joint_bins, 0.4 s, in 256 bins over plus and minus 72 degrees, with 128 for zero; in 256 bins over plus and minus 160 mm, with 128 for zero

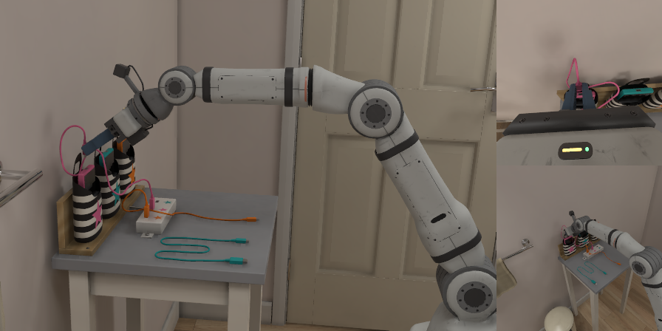R joints -14 27 66 3 34 -4, 800 192 1052, 77 22 -60, 28 -96 0, 11. Torso joints 252. Base. Camera 48 1290 1409, 34 -90 -28, -93 -36 3

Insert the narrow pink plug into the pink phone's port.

128 128 128 128 127 128 1 128 128 128 128
